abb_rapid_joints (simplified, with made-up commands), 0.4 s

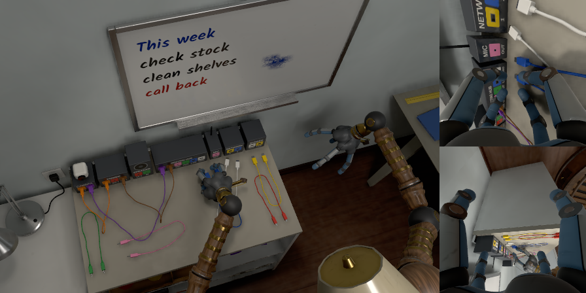R joints 60 57 -68 77 81 -91 -115, 744 -405 94, 9 49 -86, -59 73 36, 195, tips 0 -110 179, 109 0 179, 0 109 179, -109 0 179. L joints 39 26 -73 104 -11 -72 91, 804 108 45, 78 7 -62, -37 -74 -56, 42, tips 0 31 179, 30 0 179, 0 -31 179, -31 0 179. Torso joints 298. Base. Camera 67 357 1755, 44 -17 -88, -29 -96 4
T_ROB_R: MoveAbsJ [60.4,57.3,-67.7,77.5,81.2,-91.3,-115.1], v10, fine, tool0;
T_ROB_R: g_MoveTo 195.4;
T_ROB_R: Set_thumb [0.0,-109.6,178.9];
T_ROB_R: Set_index [109.4,0.0,179.0];
T_ROB_R: Set_middle [0.0,109.4,179.0];
T_ROB_R: Set_ring [-109.4,0.0,179.0];
T_ROB_L: MoveAbsJ [39.2,26.0,-72.9,103.6,-10.6,-72.1,91.0], v10, fine, tool0;
T_ROB_L: g_MoveTo 41.9;
T_ROB_L: Set_thumb [0.0,30.9,178.8];
T_ROB_L: Set_index [30.4,0.0,178.7];
T_ROB_L: Set_middle [0.0,-30.6,178.7];
T_ROB_L: Set_ring [-30.7,0.0,178.7];
Set_torso [297.5];
Set_base [0.0,0.0,0.0];

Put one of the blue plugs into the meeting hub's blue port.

T_ROB_L: MoveAbsJ [39.3,26.2,-73.5,101.0,-10.8,-69.5,92.0], v50, fine, tool0;
T_ROB_L: g_MoveTo 42.1;
T_ROB_L: Set_thumb [0.0,31.0,178.8];
T_ROB_L: Set_index [30.5,0.0,178.4];
T_ROB_L: Set_middle [0.0,-30.7,178.6];
T_ROB_L: Set_ring [-30.9,0.0,178.4];
